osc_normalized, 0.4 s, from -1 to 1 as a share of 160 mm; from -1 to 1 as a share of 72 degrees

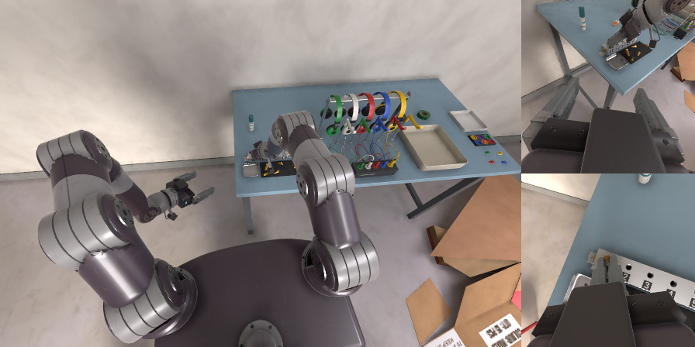R 624 -97 50, 56 25 -79, 42 -91 0, 8. L 443 137 149, 56 -69 -45, -79 -62 -3, 94. Camera 10 -12 842, 53 -10 -84, -18 -98 0

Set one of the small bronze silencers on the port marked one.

[0.005, -0.001, 0.006, 0.001, -0.002, 0.000, 0.36, 0.000, 0.001, 0.000, 0.000, 0.000, 0.000, -1.00]
